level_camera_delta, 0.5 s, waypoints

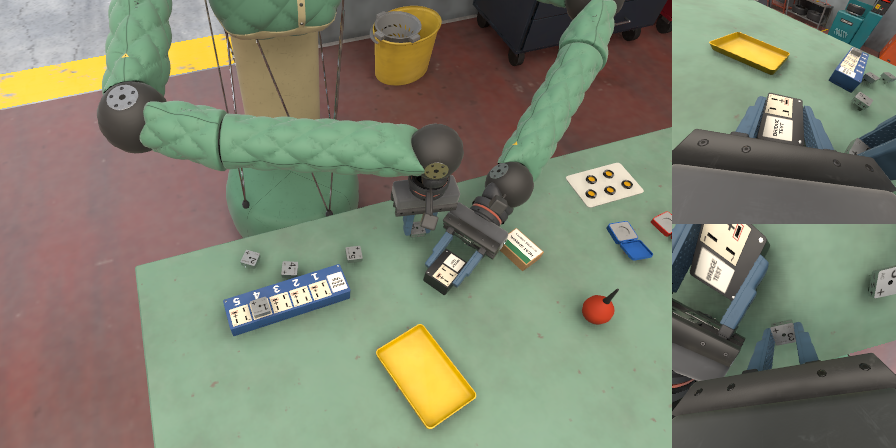R 160 793 554, 0 100 0, -99 0 -14, 28. L 203 802 462, -62 34 -71, -75 0 66, 50. Camera 830, 0 82 58, 100 0 0

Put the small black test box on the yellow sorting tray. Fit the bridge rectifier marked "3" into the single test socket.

R482426414500567499472 L487470486501486500490
